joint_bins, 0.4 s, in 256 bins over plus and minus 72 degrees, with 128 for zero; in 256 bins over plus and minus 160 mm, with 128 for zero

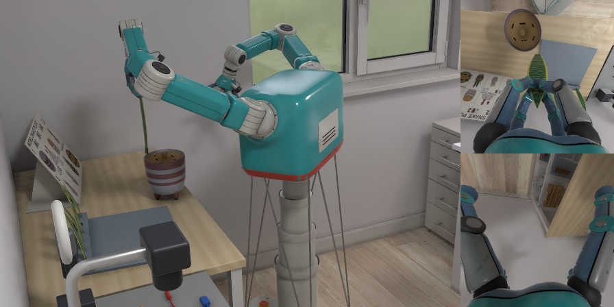R joints 102 71 -81 129 89 -73 64, 418 -195 256, 36 9 -93, 89 27 37, 126, tips 0 -94 107, 94 0 109, 0 95 109, -95 0 109. L joints 114 73 -77 89 120 -109 55, 430 298 424, -1 -3 -100, -99 -14 2, 0, tips 0 6 122, 7 0 122, 0 -7 122, -7 0 123. Torso joints 434. Base. Camera -779 1820 920, 47 -81 -35, -88 -48 -5

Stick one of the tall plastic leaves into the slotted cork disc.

128 128 128 128 128 128 128 255 128 128 128 128 128 128 128 128 128 128 128 128 126 114 128 121 130 133 137 0 128 128 128 128 128 127 128 128 128 127 129 127 128 128 128 128
